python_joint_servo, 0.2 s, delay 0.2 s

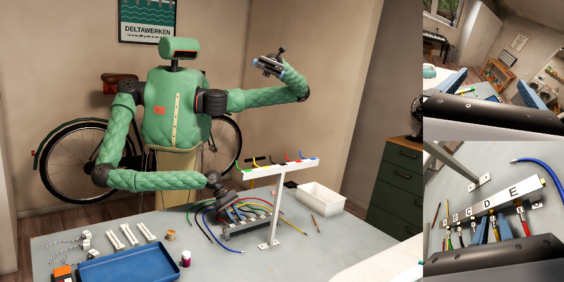R joints 55 -3 -87 97 -150 60 71, 549 455 44, 30 64 -71, 58 -71 -40, 22. L joints 81 122 -43 143 79 -32 -120, 448 500 687, 99 -11 -7, -9 -95 29, 110. Torso joints 709. Camera 1736 470 784, -94 -13 -31, -16 98 8
right.servo_j([0.955, -0.044, -1.527, 1.700, -2.623, 1.040, 1.239])
right.gripper.move(0.022)
left.servo_j([1.417, 2.128, -0.748, 2.494, 1.381, -0.551, -2.087])
left.gripper.move(0.110)
torso.move(0.709)

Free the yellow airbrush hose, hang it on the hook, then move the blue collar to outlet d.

right.servo_j([0.841, 0.027, -1.435, 1.689, -2.483, 0.724, 1.236])
right.gripper.move(0.008)
left.servo_j([1.418, 2.133, -0.757, 2.490, 1.387, -0.542, -2.097])
